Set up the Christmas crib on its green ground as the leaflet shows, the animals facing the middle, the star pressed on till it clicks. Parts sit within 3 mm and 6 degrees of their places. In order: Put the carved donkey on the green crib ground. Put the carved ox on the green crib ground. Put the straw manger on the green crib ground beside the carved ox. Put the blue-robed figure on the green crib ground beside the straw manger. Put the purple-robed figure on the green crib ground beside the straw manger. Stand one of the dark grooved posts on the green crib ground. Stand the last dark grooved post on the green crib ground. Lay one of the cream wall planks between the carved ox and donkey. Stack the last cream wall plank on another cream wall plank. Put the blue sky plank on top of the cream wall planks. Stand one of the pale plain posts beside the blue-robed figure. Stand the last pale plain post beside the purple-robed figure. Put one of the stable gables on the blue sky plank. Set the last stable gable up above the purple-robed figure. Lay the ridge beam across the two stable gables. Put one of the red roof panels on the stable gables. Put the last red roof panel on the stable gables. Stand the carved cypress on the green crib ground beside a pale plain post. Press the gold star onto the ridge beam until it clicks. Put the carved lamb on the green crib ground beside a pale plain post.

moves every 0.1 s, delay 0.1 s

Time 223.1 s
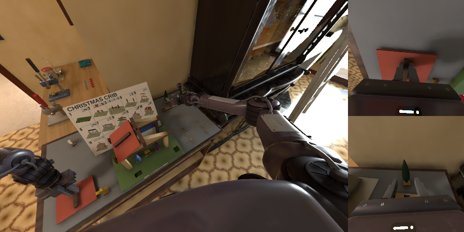C550 R489644413442550564574500568046e577577317 L384661265513598482582500558013e371552216 E482550

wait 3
L501490499
L499480501500499501500
L493472507500497506500
L487467513499494511500
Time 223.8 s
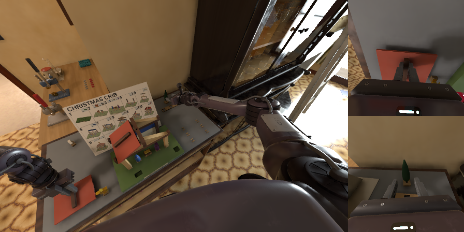C550 R489644413442550564574500568046e578577317 L384656266511598483581501559013e371550214 E482550

L485466518499491514500
L488468519500490514500
L498466521501488512500e502485522
L509462523503485510500e504473524
